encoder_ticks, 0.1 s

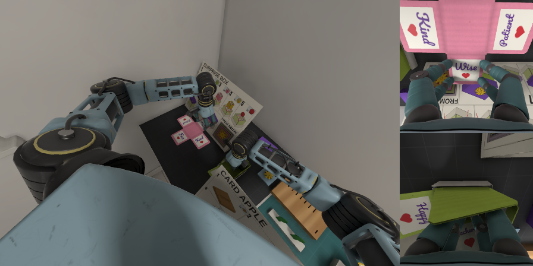R joints 53 13 -86 90 54 -85 102, 380 18 39, 0 -1 -100, 90 -43 0, 0, tips 19 18 125, 19 28 141, -19 12 140, -19 -3 138. L joints 59 51 -71 100 -110 88 111, 470 228 133, 0 0 -100, 43 90 0, 46, tips 19 30 131, 19 -32 131, -19 -32 131, -19 30 131. Torso joints 779. Base. Camera 111 37 664, 46 28 -84, 52 -86 0
2651,2196,1069,3067,2664,1076,3209,0,19,18,125,19,28,141,-19,12,140,-19,-3,138,2722,2624,1240,3189,801,3048,3315,46,19,30,131,19,-32,131,-19,-32,131,-19,30,131,779,0,0,2048

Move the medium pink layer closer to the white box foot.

2650,2207,1080,3087,2676,1070,3213,0,19,28,116,19,14,139,-19,9,139,-19,-23,141,2723,2624,1241,3190,802,3049,3315,31,19,24,130,19,-21,130,-19,-22,129,-19,22,129,778,0,0,2048
